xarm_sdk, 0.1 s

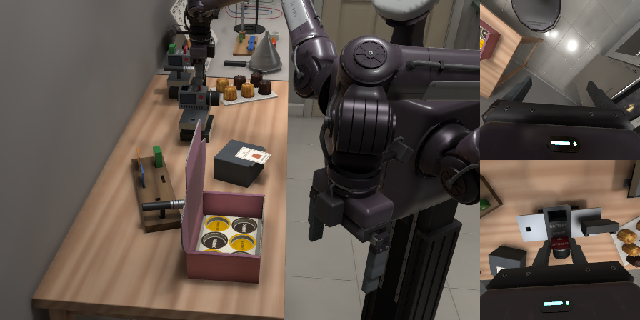R 129 -742 193, 1 -1 -100, -58 -82 0, 37. L 413 283 368, 0 0 -100, 0 100 0, 110. Base. Camera 843 718 886, -44 -73 -52, -87 50 2
right.set_servo_cartesian([129.2, -741.6, 192.7, 179.9, -0.8, -35.2])
right.set_gripper_position(284)
left.set_servo_cartesian([413.3, 282.5, 368.3, -180.0, -0.1, 180.0])
left.set_gripper_position(850)
base.move(0.0, 0.0, 0.0)

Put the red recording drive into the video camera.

right.set_servo_cartesian([129.7, -741.3, 181.8, 180.2, -0.6, -35.1])
right.set_gripper_position(198)
left.set_servo_cartesian([413.5, 281.9, 368.6, -180.0, -0.1, 180.0])
base.move(0.1, 0.0, 0.0)
